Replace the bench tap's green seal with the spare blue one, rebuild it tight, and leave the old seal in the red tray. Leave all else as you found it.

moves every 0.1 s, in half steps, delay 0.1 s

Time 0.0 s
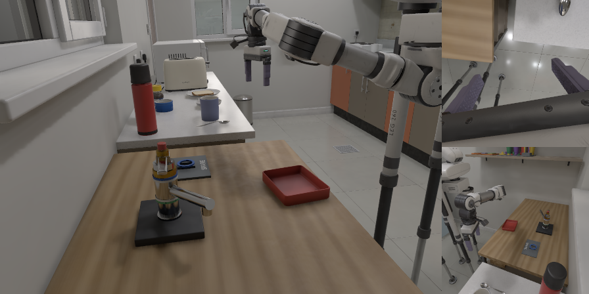C520 R534551553500600500457500590110e550510466

hold
B503503500
B509510500
B518519500
B527528500
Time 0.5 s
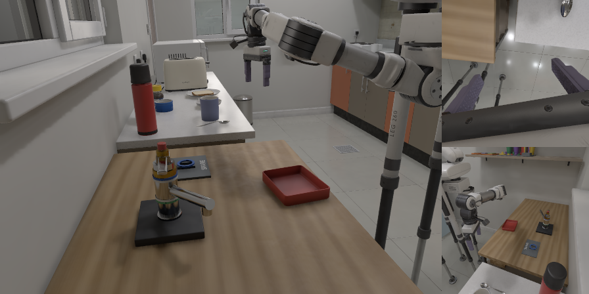C520 R533551551500600500457500590110e550510464

B534534500
B536537500
B535536500
B531532500
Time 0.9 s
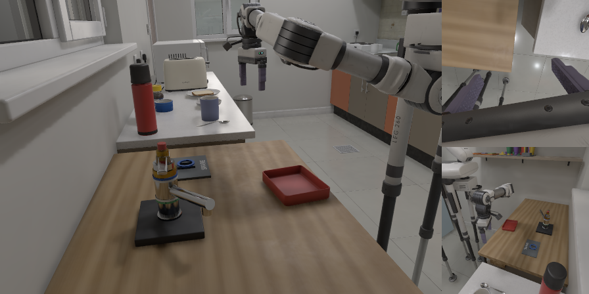C520 R526551532500600500457500590110e544510447

B525526500
B517517500
B507507500
hold
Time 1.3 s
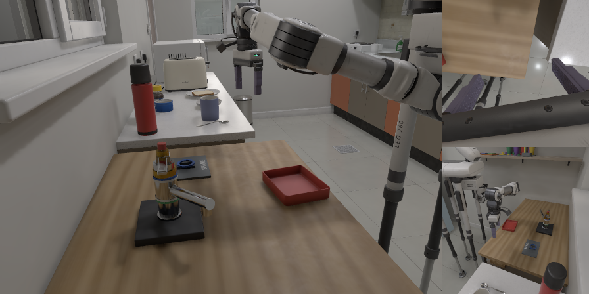C520 R522551519500600500457500590110e539510432

hold
hold
hold
hold
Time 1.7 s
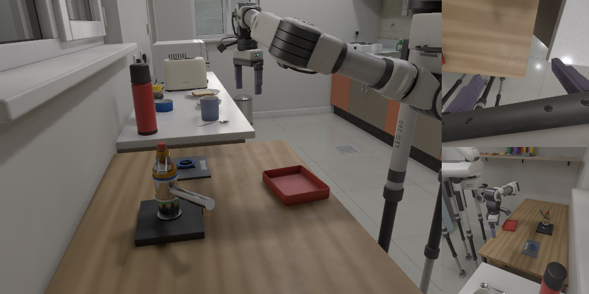C520 R522551520500600500457500590110e539510433

hold
R492498480500500500460
R485498456500500500460
R474498425500500500460
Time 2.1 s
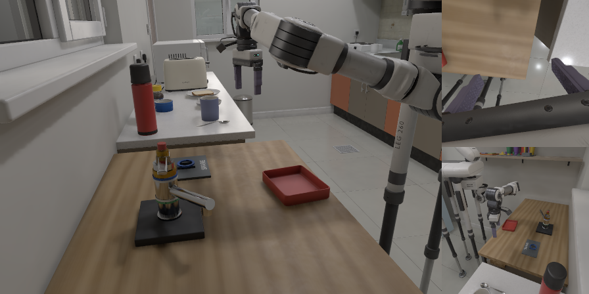C520 R521551517500600500457500590110e539510431

R468496406500500500460
R462496395500500500460
R462496395500500500462
R461496394
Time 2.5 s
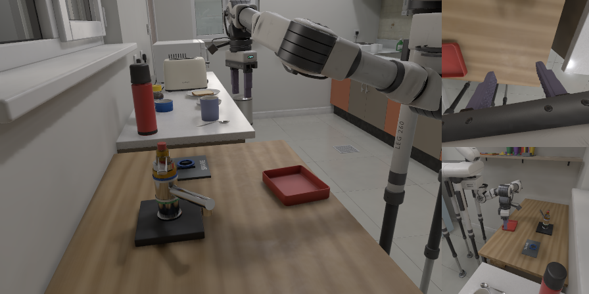C520 R515550498499600500457500590057e541511416

R462494392
R462494392
R463496393
R462498392
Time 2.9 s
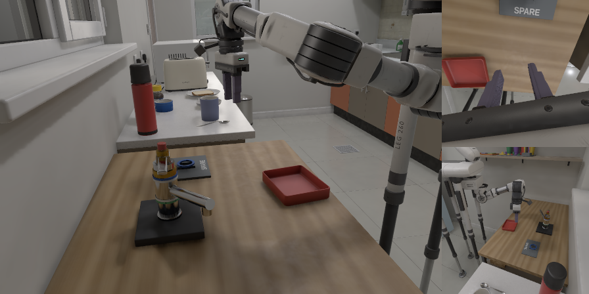C520 R507549476499600500457500590040e545512399

R462496392
R462496392
R462496395
R463496393
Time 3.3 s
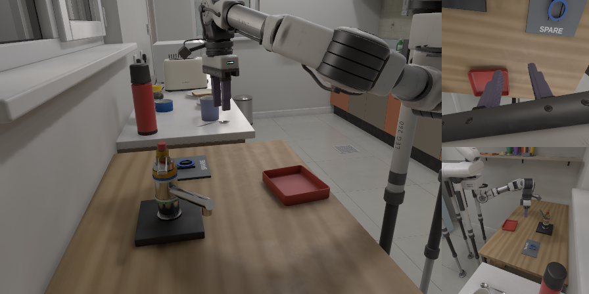C520 R499548454500600500457500590040e551514387

R462496392e536484462
R462496392e535480468
R463496393e527490474
R464496396e518504478
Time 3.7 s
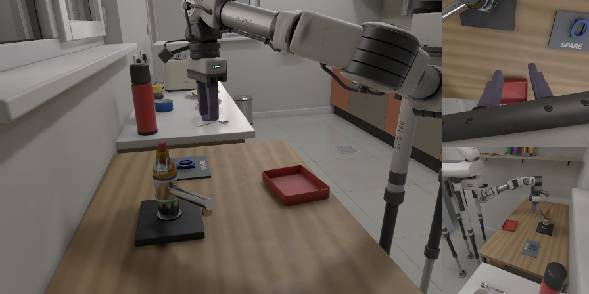C520 R491547432500600500457500590040e558513379

R463496402e513504484
R471498422
R481500445
R492500473
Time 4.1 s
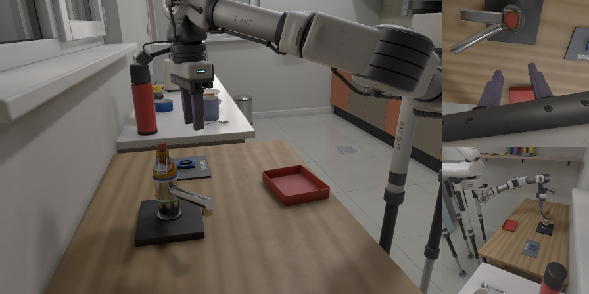C520 R484547414500600500457500590040e561514375

hold
hold
R500500500
R496500498
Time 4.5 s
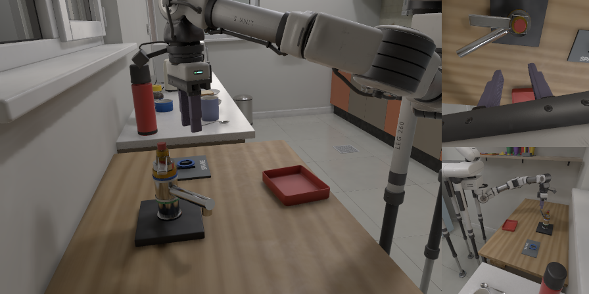C520 R483546412499600500457500590040e562514374

R481502497
R461504498
R439508495499500497500
R427514493
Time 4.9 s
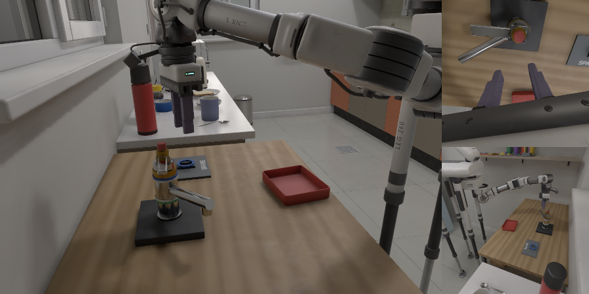C520 R478547411500600500457500590040e559514377

R440530494
R463542497
R486538497
R496526500
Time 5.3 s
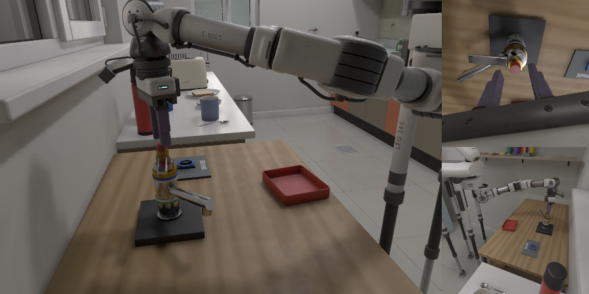C520 R468553410501600500457500590040e551517386

R500512500
R500506500
hold
hold
